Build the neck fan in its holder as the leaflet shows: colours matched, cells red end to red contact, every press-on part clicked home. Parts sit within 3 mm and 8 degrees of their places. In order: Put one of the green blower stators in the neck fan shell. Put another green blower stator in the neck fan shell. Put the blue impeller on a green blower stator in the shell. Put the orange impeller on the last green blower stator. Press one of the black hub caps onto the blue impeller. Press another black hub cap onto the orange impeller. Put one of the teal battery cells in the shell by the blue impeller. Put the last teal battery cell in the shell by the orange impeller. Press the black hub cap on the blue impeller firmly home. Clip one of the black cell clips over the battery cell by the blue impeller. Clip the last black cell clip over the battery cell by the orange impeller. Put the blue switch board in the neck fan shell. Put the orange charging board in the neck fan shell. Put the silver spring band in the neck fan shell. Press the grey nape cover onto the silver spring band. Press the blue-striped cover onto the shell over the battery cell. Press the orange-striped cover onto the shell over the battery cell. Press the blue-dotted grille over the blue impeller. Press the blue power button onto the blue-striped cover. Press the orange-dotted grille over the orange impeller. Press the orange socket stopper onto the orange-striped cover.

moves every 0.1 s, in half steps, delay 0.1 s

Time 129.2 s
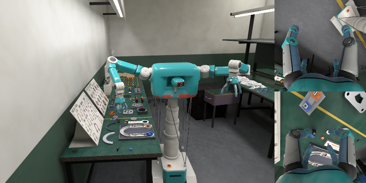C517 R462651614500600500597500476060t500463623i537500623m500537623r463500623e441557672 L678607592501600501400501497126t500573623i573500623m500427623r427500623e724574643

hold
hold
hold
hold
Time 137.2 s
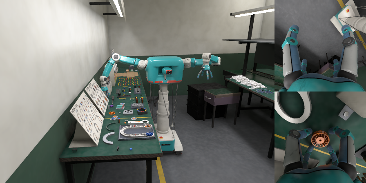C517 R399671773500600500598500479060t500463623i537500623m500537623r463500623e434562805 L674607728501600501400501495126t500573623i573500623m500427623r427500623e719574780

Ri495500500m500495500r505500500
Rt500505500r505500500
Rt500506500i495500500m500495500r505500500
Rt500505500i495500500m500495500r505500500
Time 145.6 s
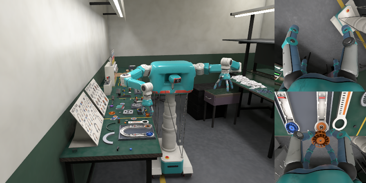C517 R518644582500600500566500575042t500473623i528500623m500529623r472500623e474588641 L678607627501600501400501496126t500573623i573500623m500427623r427500623e724574679

Ri488502496r513502495
Ri488502496r513502496
Ri488502496r513502496
Ri488502496r513502496
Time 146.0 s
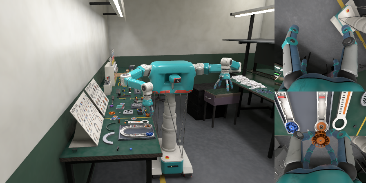C517 R517644581500600500566500575042t500473623i528500623m500529623r472500623e474588641 L678607627501600501400501496126t500573623i573500623m500427623r427500623e724574679

Ri488502496r513502496
Ri488502496r513502495
Ri488502496r513502495
R500502502i488502496r513502495 B500500500
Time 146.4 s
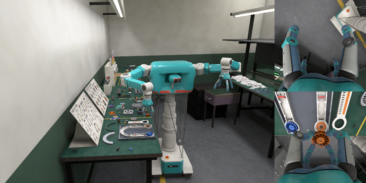C517 R518644581500600500566500575042t500473623i528500623m500529623r472500623e474588641 L678607627501600501400501496126t500573623i573500623m500427623r427500623e724574679

R502514504i488502496r513502496
R501530506i488502496r513502496
R501540506i488502496r513502496
R502548504i488502496r513502496
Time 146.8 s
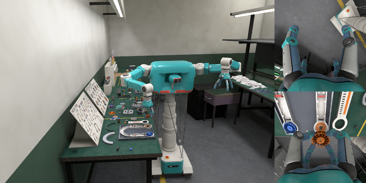C517 R518650582500600500566500575042t500473623i528500623m500529623r472500623e475591641 L678607627501600501400501496126t500573623i573500623m500427623r427500623e724574679

R502550502500502500500i488502496r513502495
R502544502i488502496r513502495
R500536502i488502496r513502495
R500522502i488502496r513502496
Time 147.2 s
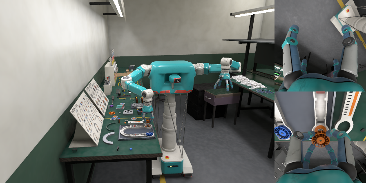C517 R518660582500600500566500575042t500473623i528500623m500529623r472500623e476596641 L678607627501600501400501496126t500573623i573500623m500427623r427500623e724574679

R500512502i488502496r513502496
R500504502i488502496r513502496
R500502502i488502496r513502495
Ri488502496r513502495
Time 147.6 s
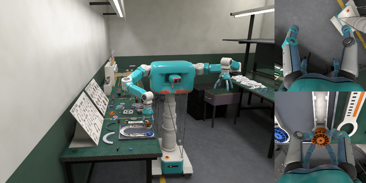C517 R518663583500600500566500575042t500473623i528500623m500529623r472500623e476597641 L678607627501600501400501496126t500573623i573500623m500427623r427500623e724574679

Ri488502496r513502495
Ri488502496r513502496
Ri488502496r513502496
Ri488502496r513502496
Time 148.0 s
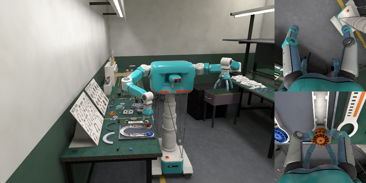C517 R518663583500600500566500575042t500473623i528500623m500529623r472500623e476597641 L678607627501600501400501496126t500573623i573500623m500427623r427500623e724574679

Ri488502496r513502495
Ri488502496r513502495
Ri488502496r513502495
R500498502i488502496r513502496
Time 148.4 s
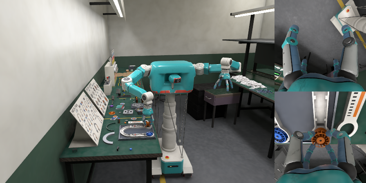C517 R518663583500600500566500575042t500473623i528500623m500529623r472500623e476597641 L678607627501600501400501496126t500573623i573500623m500427623r427500623e724574679

R500502502500498500500i488502496r513502496
R500510502i488502496r513502496
R500514500i488502496r513502495
R500516500i488502496r513502495
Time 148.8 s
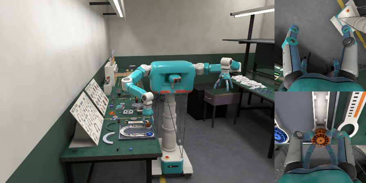C517 R518665583500600500566500576042t500473623i528500623m500529623r472500623e477598641 L678607627501600501400501496126t500573623i573500623m500427623r427500623e724574679

R500512502i488502496r513502495
R500506502i488502496r513502496
R500502502i488502496r513502496
R500502502i488502496r513502496
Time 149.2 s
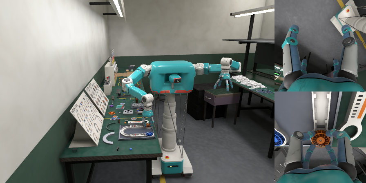C517 R518667583500600500566500576042t500473623i528500623m500529623r472500623e477599641 L678607627501600501400501496126t500573623i573500623m500427623r427500623e724574679

Ri488502496r513502496
Ri488502496r513502496
Ri488502496r513502496
Ri488502496r513502496
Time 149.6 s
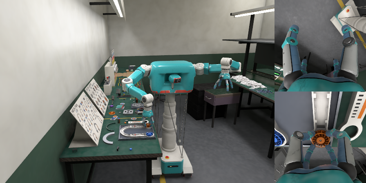C517 R518667583500600500566500576042t500473623i528500623m500529623r472500623e477600641 L678607627501600501400501496126t500573623i573500623m500427623r427500623e724574679

Ri488502496r513502496
Rt500505499i494501498m500493498r507501498
R500498502t500501500i499500500m500499500r501500500
Rt500499500i501500500m500502500r499500500
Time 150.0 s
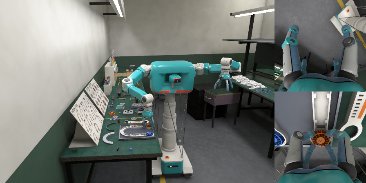C517 R518667583500600500566500576043t500473623i529500623m500529623r472500623e477600641 L678607627501600501400501496126t500573623i573500623m500427623r427500623e724574679

Rt500497500i503500500m500503500r497500500
R500494502t500496500i504500500m500503500r496500500
R500492502t500493500i506500500m500505500r494500500
R498486500i504500500m500503500r496500500
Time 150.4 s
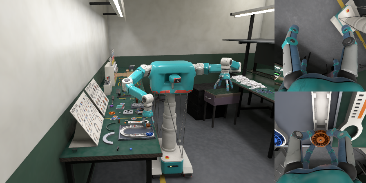C517 R518667583500600500566500576050t500469624i532500623m500533623r468500623e477599641 L678607627501600501400501496126t500573623i573500623m500427623r427500623e724574679

R500480500r497500500
R500472502
R500468502
R500468502
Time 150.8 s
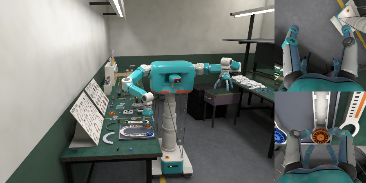C517 R518663583500600500566500575057t500464624i535500623m500535623r465500623e476597641 L678607627501600501400501496126t500573623i573500623m500427623r427500623e724574679

R500474502
R500482502
R500486502
R500490502498500500500
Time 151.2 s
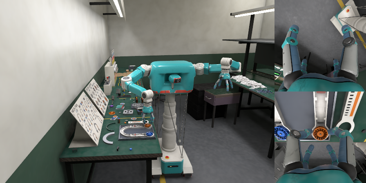C517 R518658583500600500566500575057t500464624i535500623m500535623r465500623e475595641 L678607627501600501400501496126t500573623i573500623m500427623r427500623e724574679

hold
hold
hold
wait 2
R500474502t500509499i492500500m500492500r509500500
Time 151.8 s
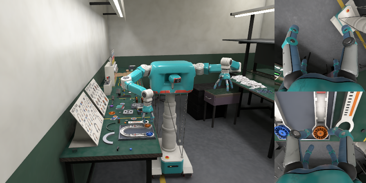C517 R518658583500600500566500575057t500464624i535500623m500535623r465500623e475595641 L678607627501600501400501496126t500573623i573500623m500427623r427500623e724574679

R493454505500502500500t500513499i489500500m500489500r512500500
R462458520502512500500t500513500i489500500m500489500r512500500
R428476539504524500500t500512500i488500500m500488500r513500500
R409488550504528498500t500502499i496500499m500496499r505500498
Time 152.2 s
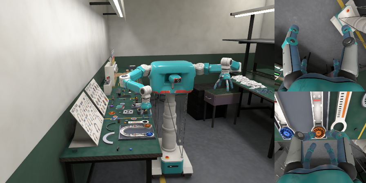C517 R510651587500600501572500569031t500479623i524500623m500524623r477500624e468591646 L678607627501600501400501496126t500573623i573500623m500427623r427500623e724574679

R407494551504530498500t500509495i485500494m500485494r516500493
R407498551506530501500t500501500i497500500m500497500r502500500
R407498551506530501500t500508498i489500496m500489496r511500496
R407498551506530501500t500513494i483500491m500483491r517500491
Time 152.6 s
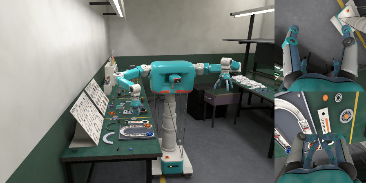C517 R490650597501600504586497552017t500484621i515500621m500515621r486500621e454588659 L678607627501600501400501496126t500573623i573500623m500427623r427500623e724574679

R405496551504530500500t500499501i501500501m500501501r499500501
R407496549504530500500t500503499i495500498m500495498r505500498
R407498549506530501500t500492505i510500506m500509506r490500506
R409498550506530501500t500495503m500507504r492500504
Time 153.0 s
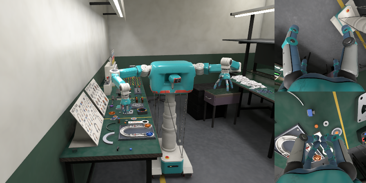C517 R470650608502600507595496531008t500488620i509500619m500510619r492500619e445582672 L678607627501600501400501496126t500573623i573500623m500427623r427500623e724574679

R405496549506530503500
R407496549504530502500
R407498549504530502500
R407498549506530503500
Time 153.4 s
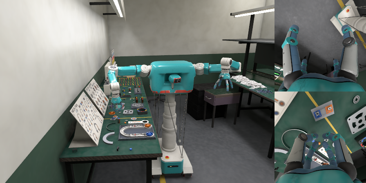C517 R447650621502599511600497506020t500483623i517500623m500517623r484500623e440577684 L678607627501600501400501496126t500573623i573500623m500427623r427500623e724574679

R407498549506530503500
R405496549506530503500
R409500548506528503500
R428522537504522502500
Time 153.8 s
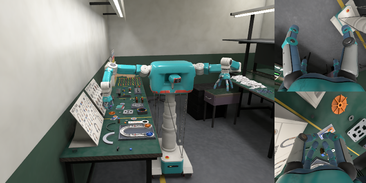C517 R427651631503599514599499484020t500483623i517500623m500517623r484500623e439573691 L678607627501600501400501496126t500573623i573500623m500427623r427500623e724574679

R449542527502516502500
R472548515502508502500
R491540505
R500526500
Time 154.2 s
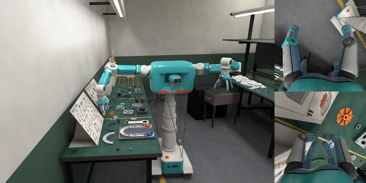C517 R422660634503599515598500479020t500483623i517500623m500517623r484500623e438577690 L678607627501600501400501496126t500573623i573500623m500427623r427500623e724574679

R500514500
R500508500
hold
R500500502
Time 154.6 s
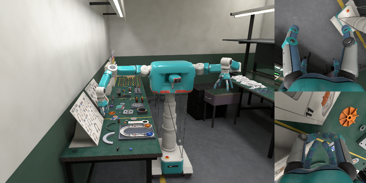C517 R422662634503599515598500479020t500483623i517500623m500517623r484500623e438578689 L678607627501600501400501496126t500573623i573500623m500427623r427500623e724574679

hold
hold
hold
hold
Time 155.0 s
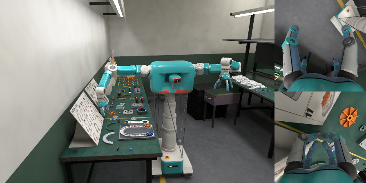C517 R422663634503599515598500479020t500483623i517500623m500517623r484500623e438578689 L678607627501600501400501496126t500573623i573500623m500427623r427500623e724574679

hold
R502496500
hold
hold
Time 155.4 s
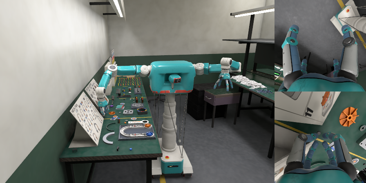C517 R422662634503599515598500479020t500483623i517500623m500517623r484500623e438578689 L678607627501600501400501496126t500573623i573500623m500427623r427500623e724574679

R500498500
hold
Rt500499500i496500500m500502500r506500500
Rr512500494
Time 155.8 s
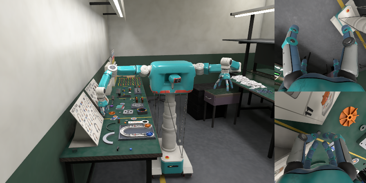C517 R422662633503599515598500479021t500483623i517500623m500517623r484500623e438578689 L678607627501600501400501496126t500573623i573500623m500427623r427500623e724574679

Rt500499500m500501500r512500494
Rr512500494
Rr511500493
Rr510500492
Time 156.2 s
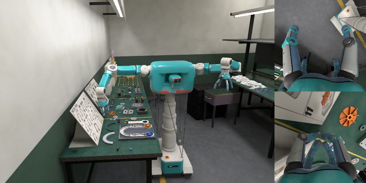C517 R422662633503599515598500479023t500482623i513500623m500518623r500500615e438578689 L678607627501600501400501496126t500573623i573500623m500427623r427500623e724574679

Rr510500492
Rr509500492
Rr507500492
Rr505500494
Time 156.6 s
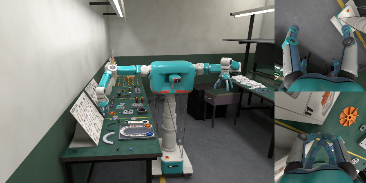C517 R422662633503599515598500479023t500482623i513500623m500518623r510500606e438578689 L678607627501600501400501496126t500573623i573500623m500427623r427500623e724574679

Rr503500495
hold
hold
R498504502
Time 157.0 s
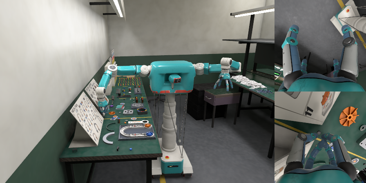C517 R422662633503599515598500479023t500482623i513500623m500518623r512500602e438578689 L678607627501600501400501496126t500573623i573500623m500427623r427500623e724574679

R498510502500502502500
R500518502500500504500
R500522504500500504500
R500524504500500504500
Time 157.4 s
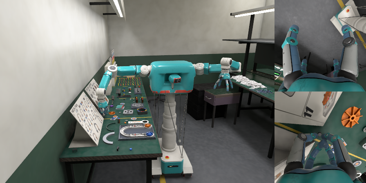C517 R422666634501599515598502479023t500482623i513500623m500518623r512500602e439580689 L678607627501600501400501496126t500573623i573500623m500427623r427500623e724574679

R498524502
R500522502
R500520502
R500514500
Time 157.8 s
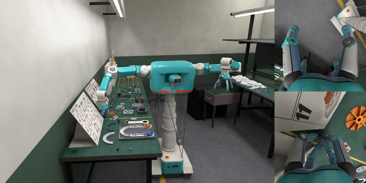C517 R422672634500599515598503479023t500482623i513500623m500518623r512500602e439583688 L678607627501600501400501496126t500573623i573500623m500427623r427500623e724574679

R500508500
hold
hold
R498500502
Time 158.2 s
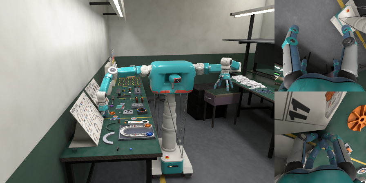C517 R422673634500599515598503479022t500482623i513500623m500517622r512500602e439584688 L678607628501600501400501496126t500573623i573500623m500427623r427500623e724574679

R498496502
hold
hold
hold
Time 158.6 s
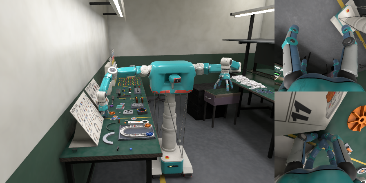C517 R422672634500599515598503479022t500482623i513500623m500518623r512500602e439583688 L678607627501600501400501496126t500573623i573500623m500427623r427500623e724574679

Rt500501501m500499500
hold
hold
Rt500501500
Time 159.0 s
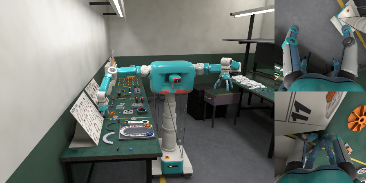C517 R422672634500599515598503479021t500483624i513500623m500517623r512500602e439583688 L678607627501600501400501496126t500573623i573500623m500427623r427500623e724574679

Rt500501501
hold
hold
Rt500501500
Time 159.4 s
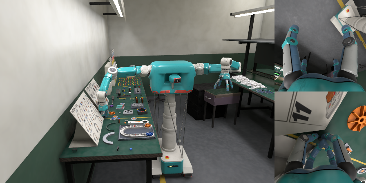C517 R422672634500599515598503479020t500484625i513500623m500517623r512500602e439583688 L678607627501600501400501496126t500573623i573500623m500427623r427500623e724574679

Rt500501500
hold
Rt500501500
hold
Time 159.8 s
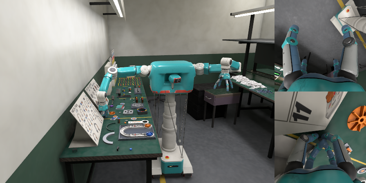C517 R422672634500599515598504479020t500484625i513500623m500517623r512500602e439583688 L678607627501600501400501496126t500573623i573500623m500427623r427500623e724574679

Rt500504498m500499500
Rt500502500
Rt500502500
Rt500502500m500499500
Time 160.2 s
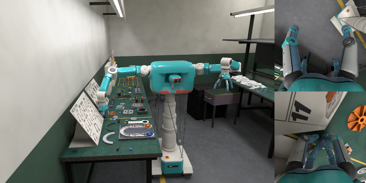C517 R422672634500599515598503479016t500487625i513500623m500516623r512500602e439583688 L678607627501600501400501496126t500573623i573500623m500427623r427500623e724574679

Rm500499500
Rt500502500m500499500
Rt500502500m500499500
Rt500502500m500499500
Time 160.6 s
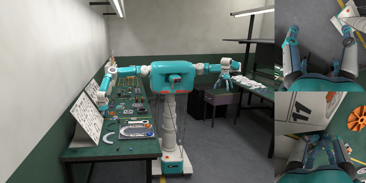C517 R422672634500599515598503479014t500488625i513500623m500515623r512500602e439583688 L678607627501600501400501496126t500573623i573500623m500427623r427500623e724574679

Rt500502500m500499500
Rt500502500m500499500
Rt500503499m500499500
Rt500504498m500499500
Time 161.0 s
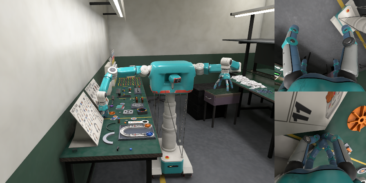C517 R422672634500599515598503479011t500490625i513500623m500515623r512500602e439583688 L678607627501600501400501496126t500573623i573500623m500427623r427500623e724574679

Rt500505498
Rt500505497
R504498498
R508498497t500504498
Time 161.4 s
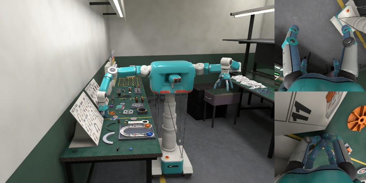C517 R422672634500599515598503479008t500493623i513500623m500515623r512500602e439583688 L678607627501600501400501496126t500573623i573500623m500427623r427500623e724574679

R513498495
R517498494t500502500
R517498492t500501500
R517500492
